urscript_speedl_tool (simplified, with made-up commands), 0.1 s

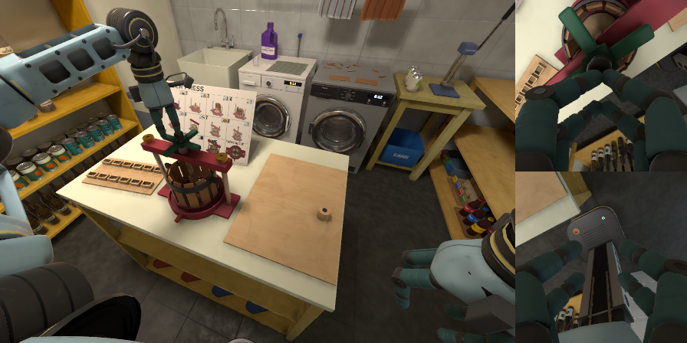R 231 315 64, 0 100 -1, 69 -1 -73, 34, tips 19 -25 131, 19 25 131, -19 25 131, -19 -26 131. L -236 294 457, 0 100 0, 48 0 -88, 0, tips 19 8 130, 19 -6 129, -19 -5 131, -19 7 130. Base. Head 21 44. Camera 1431, 0 70 71, 100 0 0

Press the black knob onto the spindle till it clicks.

right: speedl(in_tool([0.000, 0.000, 0.000, 0.00, 0.00, 0.00]), a=5)
right: rq_move(177)
right: set_thumb([0.000, 0.000, 0.000])
right: set_index([0.000, 0.000, 0.000])
right: set_middle([0.000, 0.000, 0.000])
right: set_ring([0.000, 0.000, 0.000])
left: speedl(in_tool([-0.004, 0.000, 0.024, 0.00, 0.00, 0.00]), a=5)
left: rq_move(255)
left: set_thumb([0.000, 0.000, 0.000])
left: set_index([0.000, 0.000, 0.000])
left: set_middle([0.000, -0.009, -0.006])
left: set_ring([0.000, 0.000, 0.000])
set_base([0.000, 0.000, 0.00])
set_head([0.00, 0.00])
